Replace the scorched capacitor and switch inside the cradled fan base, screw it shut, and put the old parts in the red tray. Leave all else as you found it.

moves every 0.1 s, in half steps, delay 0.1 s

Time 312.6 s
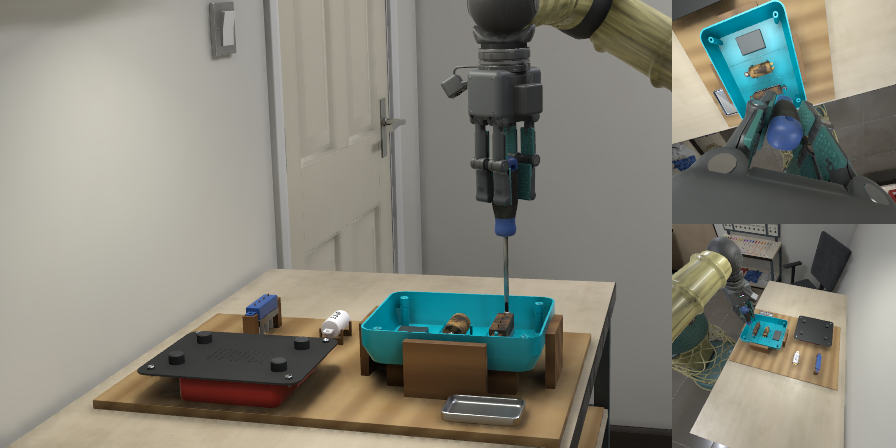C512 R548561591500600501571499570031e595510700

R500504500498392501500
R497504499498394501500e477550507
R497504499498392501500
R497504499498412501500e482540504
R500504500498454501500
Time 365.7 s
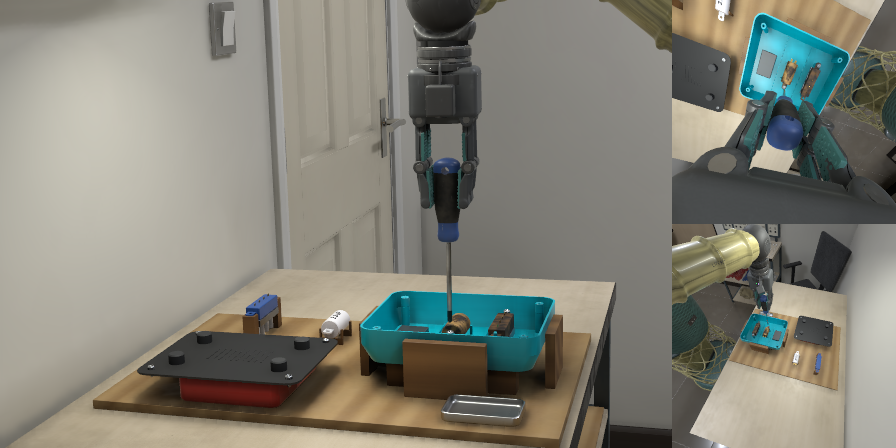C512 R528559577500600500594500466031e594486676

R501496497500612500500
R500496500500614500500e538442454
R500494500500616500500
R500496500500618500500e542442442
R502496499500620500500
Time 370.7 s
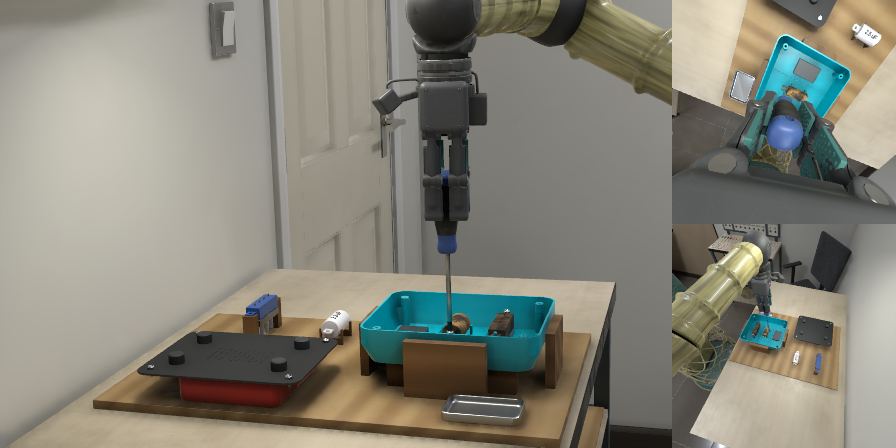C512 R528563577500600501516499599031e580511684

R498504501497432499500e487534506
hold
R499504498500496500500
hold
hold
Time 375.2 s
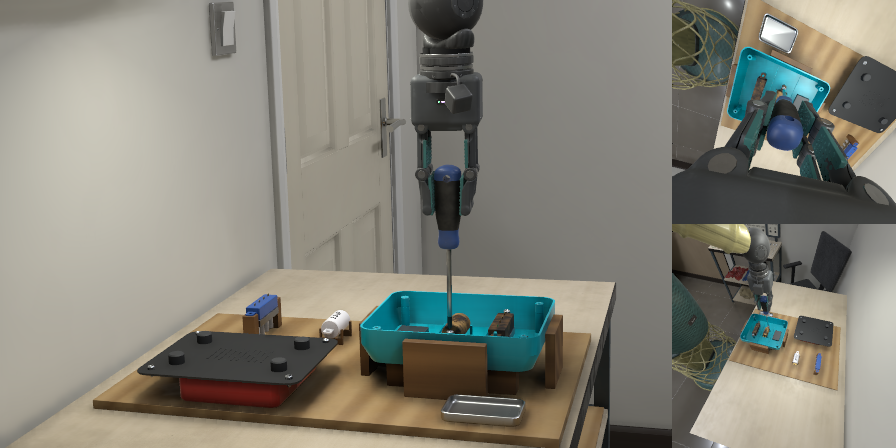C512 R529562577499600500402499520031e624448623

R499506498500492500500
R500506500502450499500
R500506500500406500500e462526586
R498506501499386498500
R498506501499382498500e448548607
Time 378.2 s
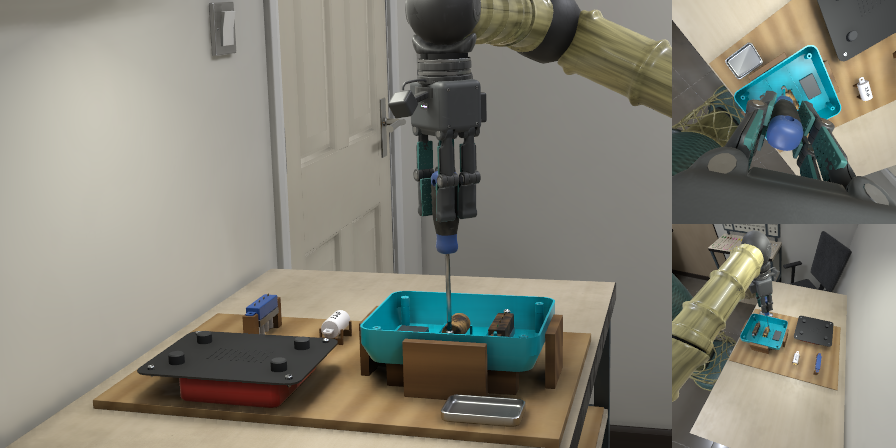C512 R528563577500600500457499590031e578516686

R499496498500468500500e492516501
R499490498500436500500
R499484498500424500500e487524500
R502480499500428500500e489522499
R502476499500454500500
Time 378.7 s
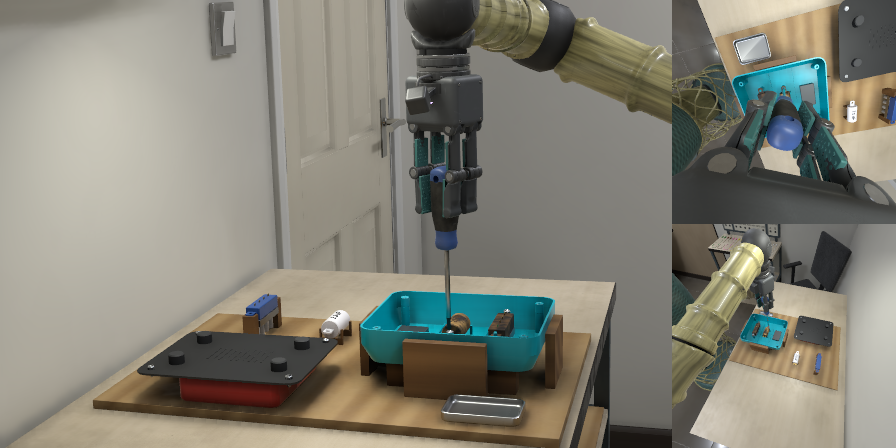C512 R528561577500600500427500568031e576520686

R503472501
R513470508500498500500
R525474519500504500500
R538484534498524501500e533492538
R551494542497550503500e549490554
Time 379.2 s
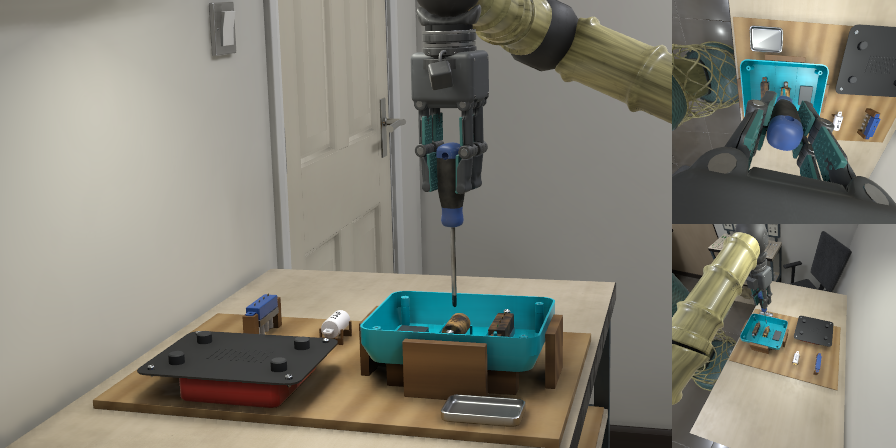C512 R531554579500600500415500552031e578519687

R558498544494574506500e566478561
R562498543494590508500e575468558
R564498536494596508500e574462546
R562500528497596509500e568458535
R560500523499594509500e561450520
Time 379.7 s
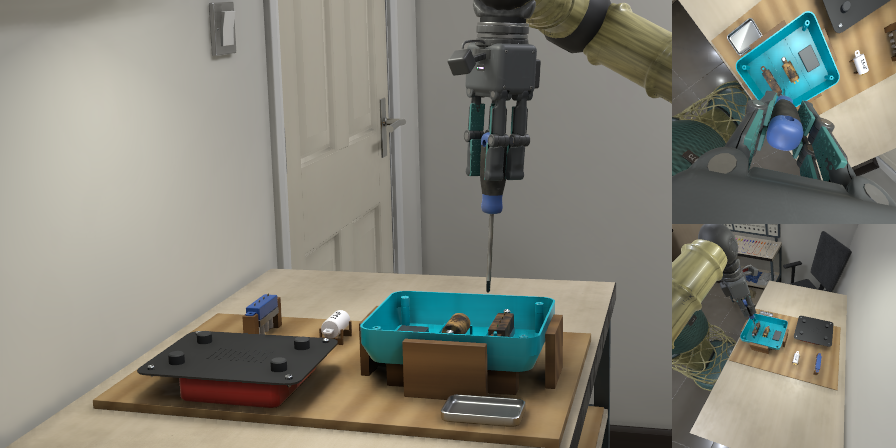C512 R546554590491600498468499595031e595512702

R559500519501594510500e557444507
R554500512503594510500e546440492
R549502509505596509500e538436480
R542502507506596506500e529432467
R536502507508596506500e524430459
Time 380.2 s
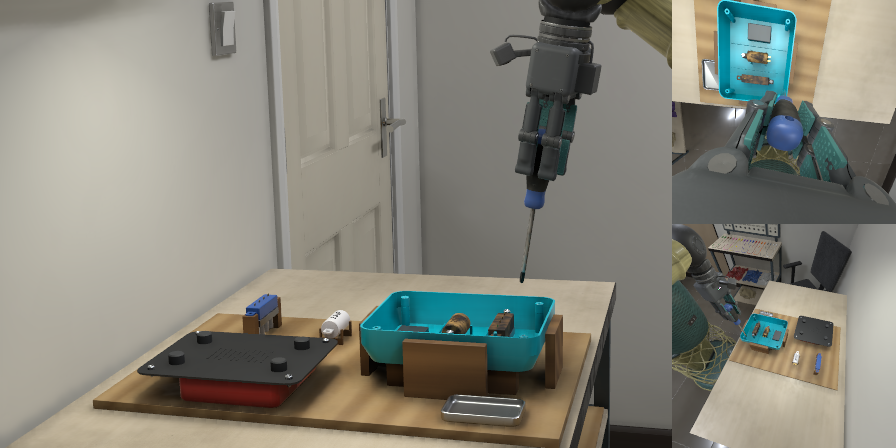C512 R562554595484598510554500584031e609497703

R528504508510598505500e520432450
R520506508512600505500e514438447
R507514510513598502500e504450448
R495526512513598500500e494460449
R480536515512600498500e483472453
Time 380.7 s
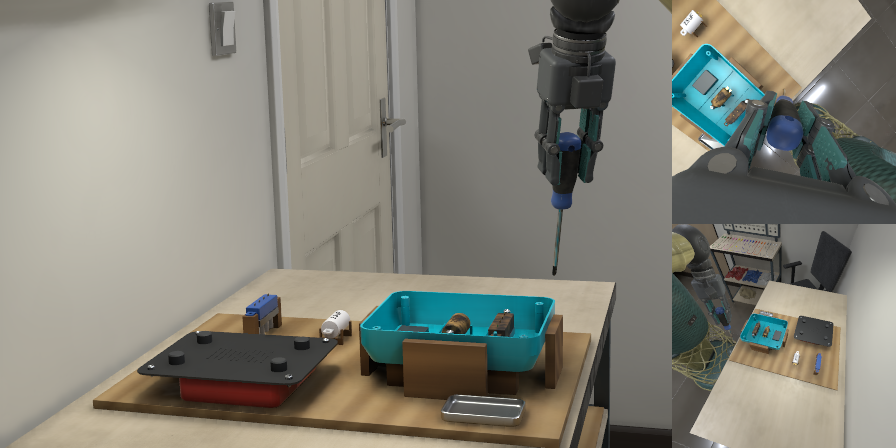C512 R568556598496596528599500517031e614480690

R467544515512600498500e474484460
R457550518511598496500e471496469
R454550525508598493500e473506481
R455548536508598491500e481514500
R460550546506598492500e491520518
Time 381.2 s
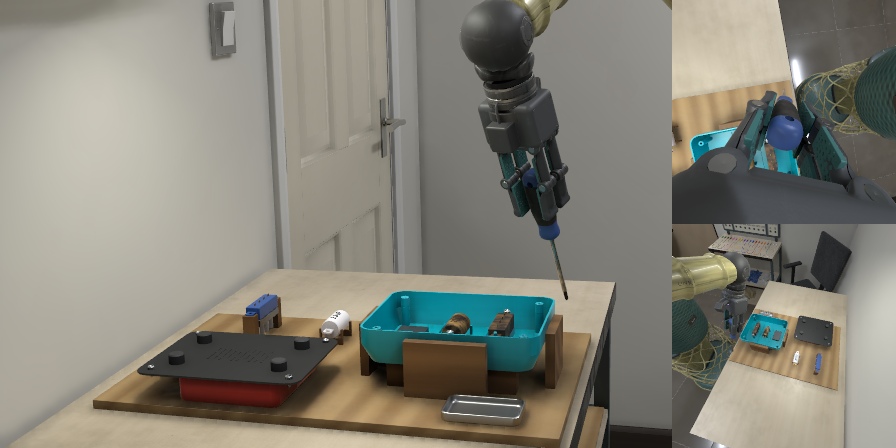C512 R559569603531592525565499424031e608477681

R470548556505598490500e508524537
R480544561503596491500e525524551
R490534554501580491500e531520551
R496522539498556494500e530514541
R500514519499530498500e518506524
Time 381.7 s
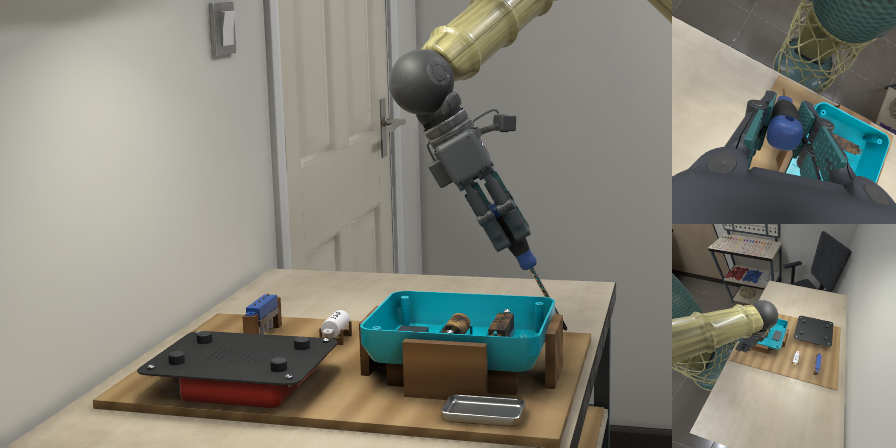C512 R552581617548587491482500402031e610484691

R501508504502510499500e504502507
R490510501503500503500
R477518505503498510500
R468528510506500517500
R466536511509500527500
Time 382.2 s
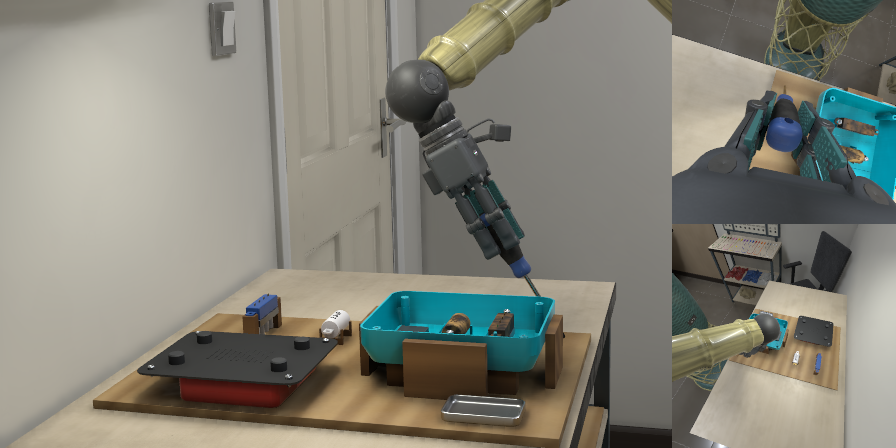C512 R549585621546588485469500405031e611485693

R471538509510498532500
R477538507513498534500e515484493
R479534507513500534500
R481534506510500532500
R483540506510498530500
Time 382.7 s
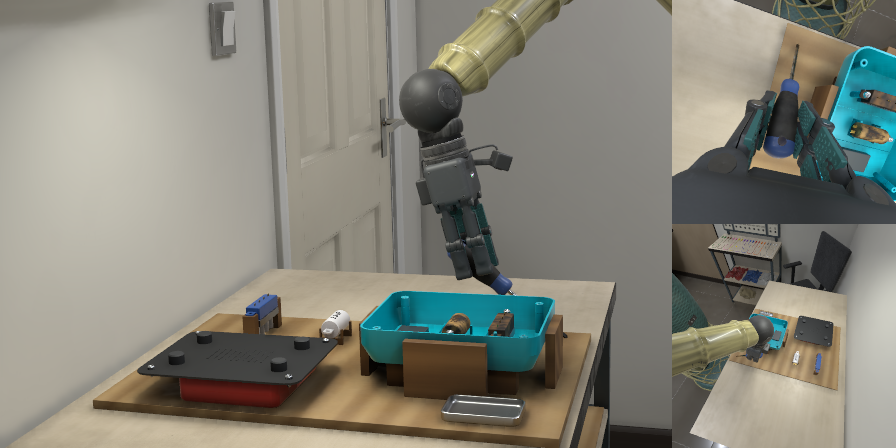C512 R542593623524597493469500405031e613482691

R481550506510498530500
R481558506507498523500e486496482
R484560503e474510490
R489554504502500506500e470514491
R492544502
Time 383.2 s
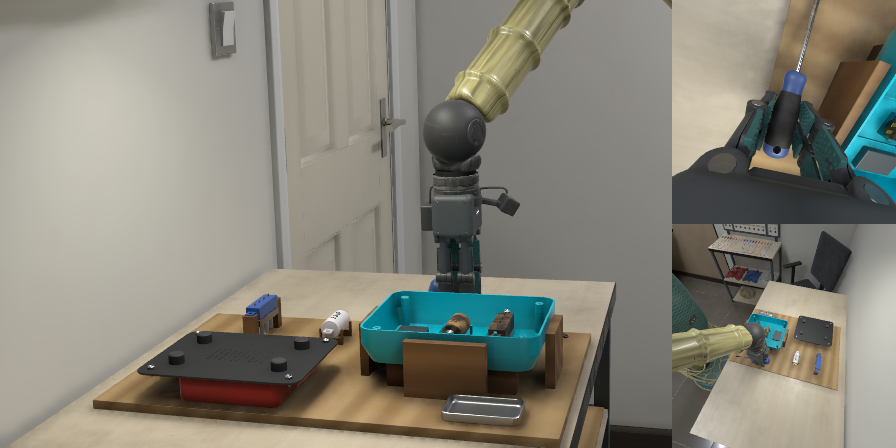C512 R536607625502600500469500405031e611480687

R497526499
hold
hold
hold
R500498500500500500500
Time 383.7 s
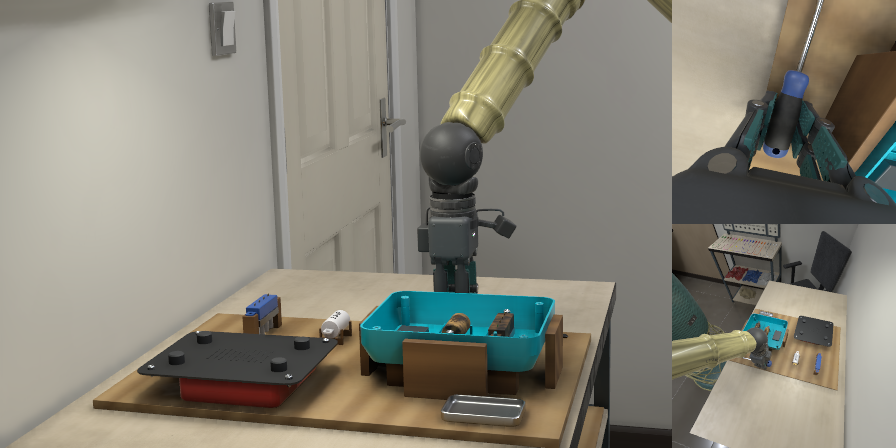C512 R535613625501600500469500405030e607482686

hold
hold
hold
R501500497500500500518
hold
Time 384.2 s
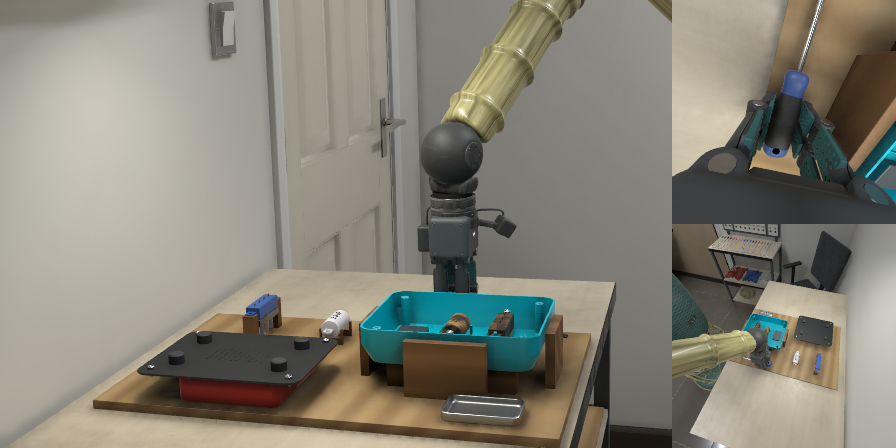C512 R535613625501600500469500405030e607482686

hold
hold
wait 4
R498500501501500502500
hold
hold
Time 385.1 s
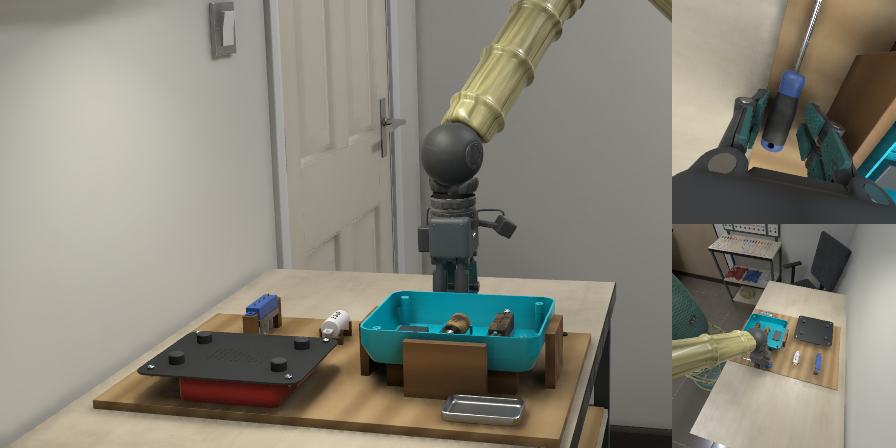C512 R535613625501600500469500405049e607482685

hold
R500472500
R500444500501502502500
R502432499502520506500e542464493
R500432500504540507500e545452475
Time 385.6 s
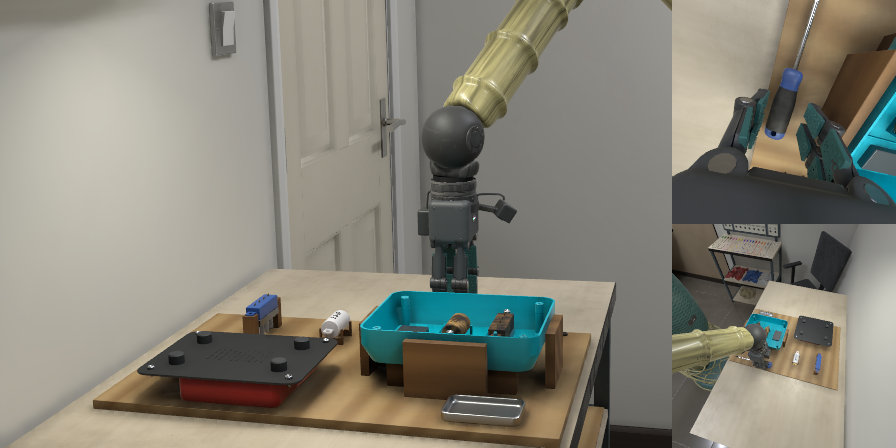C512 R535607626500600500468500405049e610479685

R500434500507558510500e545434444
R501436491511572513500e543420413
R514448460513576513500e529414373
R526466431514574510500e513420345
R533484412515572508500e496446363
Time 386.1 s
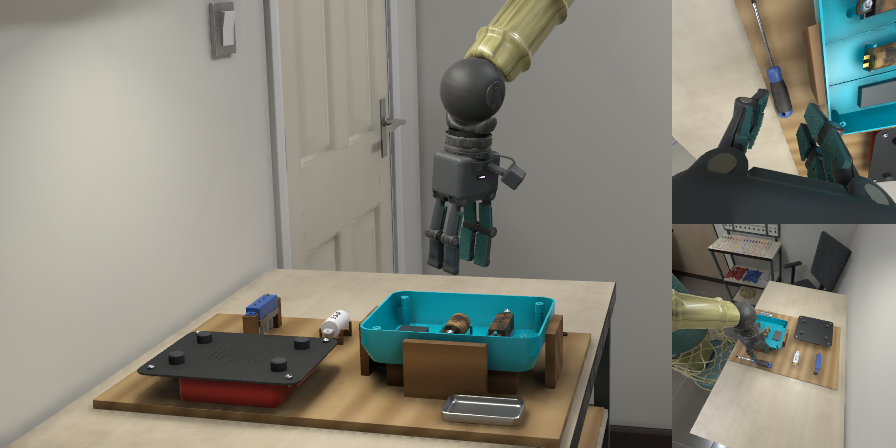C512 R537590620492599512419500442049e621461667

R537494406514570506500e481474397
R538500408514570504500e474486399
R537504406515574501500e475486371
R530510423515570500500e477492371
R516520459512560498500e475504403
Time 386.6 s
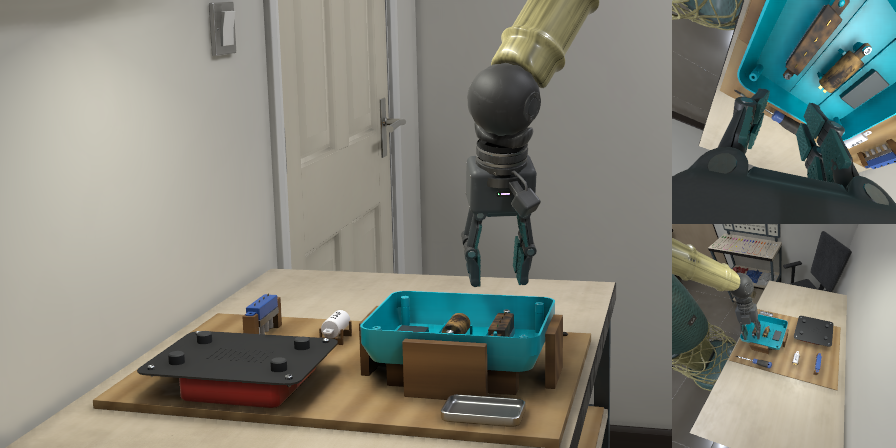C512 R547589595501595530400500506049e618451631

R506522492508540498500e477510447
R501512504501516497500e486506483
Re496500501
hold
R500500500500500500469
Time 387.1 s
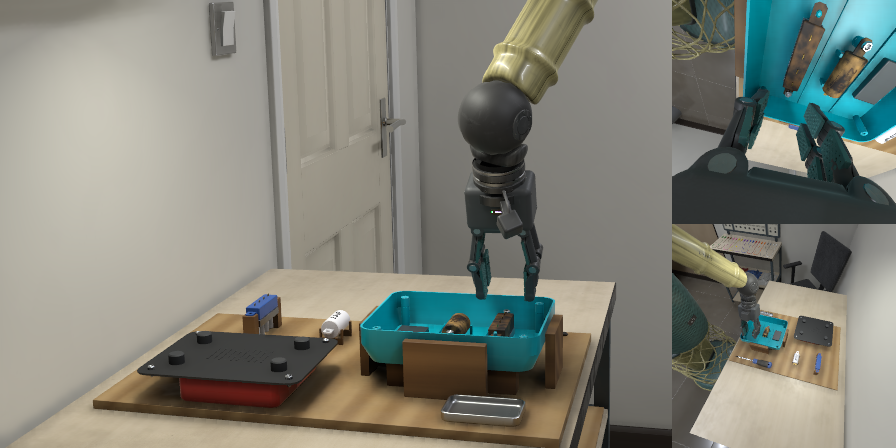C512 R548592593510594533404500530049e614452617

hold
hold
hold
hold
hold
hold
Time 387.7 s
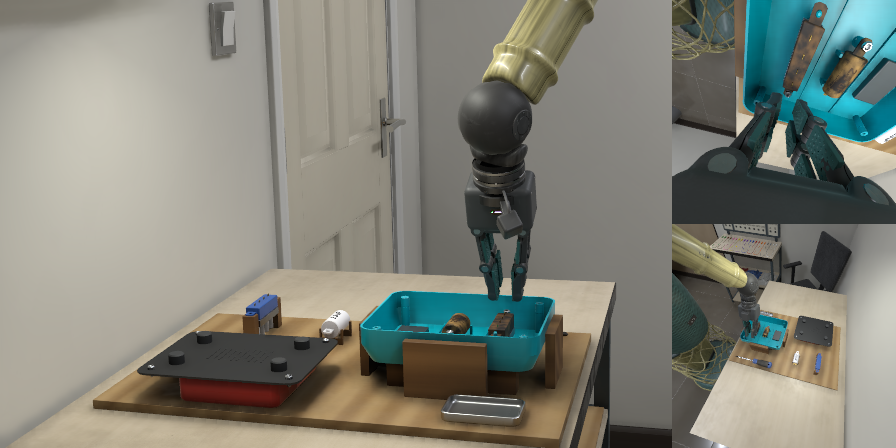C512 R548592593510594533405500530018e614452617

hold
R501514502
R503526503
R504526505e487508498
R504518505e490506503
R503510503
